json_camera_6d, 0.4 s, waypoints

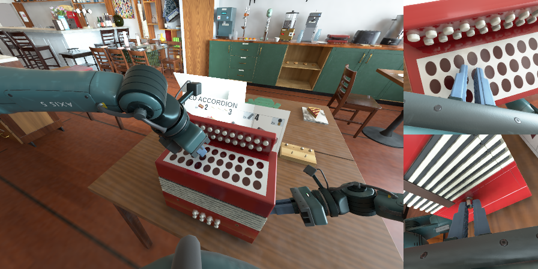R 195 214 437, -90 28 34, 32 -11 94, 10. L -7 39 387, 37 47 80, 66 47 -58, 12. Base. Head -4 38. Camera 521, 0 -79 -62
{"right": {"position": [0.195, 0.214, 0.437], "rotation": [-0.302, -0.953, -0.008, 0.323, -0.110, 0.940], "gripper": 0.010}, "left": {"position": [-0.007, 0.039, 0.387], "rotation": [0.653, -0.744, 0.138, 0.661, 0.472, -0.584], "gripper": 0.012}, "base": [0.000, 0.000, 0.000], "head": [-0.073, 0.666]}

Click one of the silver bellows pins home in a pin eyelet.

{"right": {"position": [0.185, 0.211, 0.441], "rotation": [-0.299, -0.954, -0.008, 0.327, -0.110, 0.939], "gripper": 0.000}, "left": {"position": [-0.007, 0.049, 0.395], "rotation": [0.653, -0.745, 0.137, 0.661, 0.472, -0.584], "gripper": 0.012}, "base": [0.000, 0.000, 0.000], "head": [-0.073, 0.666]}
